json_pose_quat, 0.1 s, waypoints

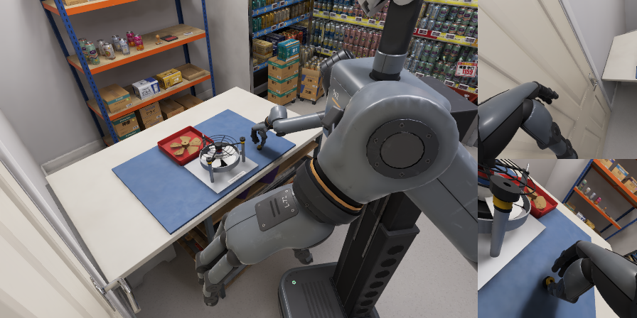R 257 -544 61, 0 1 -100, 60 -80 -1, 21, tips 17 28 123, 25 66 125, 6 66 125, -13 40 67. L 429 416 616, 0 0 -100, -100 0 0, 96, tips 17 13 122, 29 -106 123, 6 -107 125, -18 -107 121. Base. Camera 459 601 946, -6 -76 -65, -99 12 -5
{"right": {"position": [0.257, -0.544, 0.061], "rotation": [0.005, -0.949, -0.315, -0.004], "gripper": 0.021, "thumb": [0.017, 0.028, 0.123], "index": [0.025, 0.066, 0.125], "middle": [0.006, 0.066, 0.125], "ring": [-0.013, 0.040, 0.067]}, "left": {"position": [0.429, 0.416, 0.616], "rotation": [0.000, -0.707, 0.707, 0.000], "gripper": 0.096, "thumb": [0.017, 0.013, 0.122], "index": [0.029, -0.106, 0.123], "middle": [0.006, -0.107, 0.125], "ring": [-0.018, -0.107, 0.121]}, "base": [0.000, 0.000, 0.000]}

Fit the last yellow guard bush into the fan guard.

{"right": {"position": [0.257, -0.544, 0.045], "rotation": [0.005, -0.948, -0.318, -0.004], "gripper": 0.012, "thumb": [0.017, 0.033, 0.123], "index": [0.024, 0.060, 0.125], "middle": [0.006, 0.061, 0.125]}, "left": {"position": [0.430, 0.416, 0.616]}}
